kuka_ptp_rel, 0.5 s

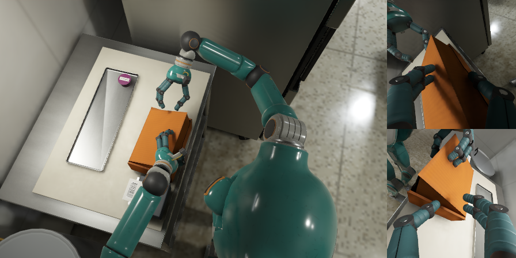R joints 30 58 10 101 110 -97 -3, 417 -285 153, 7 78 -62, 80 33 50, 43, tips 0 -31 145, 12 29 146, -12 30 146. L joints 91 40 -74 119 71 -38 63, 351 -156 140, 6 -78 -62, -72 39 -57, 64, tips 0 41 146, 12 -39 147, -12 -42 147. Torso joints 477. Base. Camera 173 194 1186, 12 -37 -92, -95 -32 1

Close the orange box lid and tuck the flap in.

R: PTP_REL {A1 0.99, A2 0.19, A3 -0.33, A4 -1.11, A5 0.09, A6 -0.40, A7 -0.21}
R: GRIP(37.0)
R: SET_thumb({thumb_x 0.0, thumb_y 2.7, thumb_z 0.0})
R: SET_index({index_x 0.0, index_y -2.7, index_z 0.0})
R: SET_middle({middle_x 0.0, middle_y -3.4, middle_z 0.0})
L: PTP_REL {A1 -0.27, A2 -0.25, A3 0.23, A4 1.08, A5 -1.85, A6 -0.68, A7 1.98}
L: GRIP(61.2)
L: SET_middle({middle_x 0.0, middle_y 2.6, middle_z -0.4})
